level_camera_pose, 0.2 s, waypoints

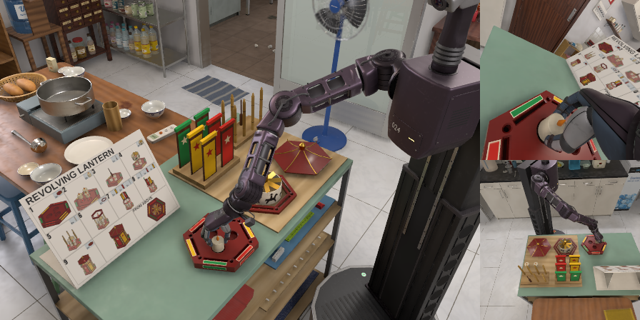R -75 994 865, -1 100 -3, -99 -1 -14, 30, tips 13 14 105, 20 57 106, 5 57 105, -9 35 47, -18 35 43. Base. Camera 1049, 0 62 78, 100 0 0
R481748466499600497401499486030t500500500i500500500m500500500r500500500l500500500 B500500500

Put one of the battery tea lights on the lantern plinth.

R481752466499600497401499486015t501517497i499493499m500493498r501499501
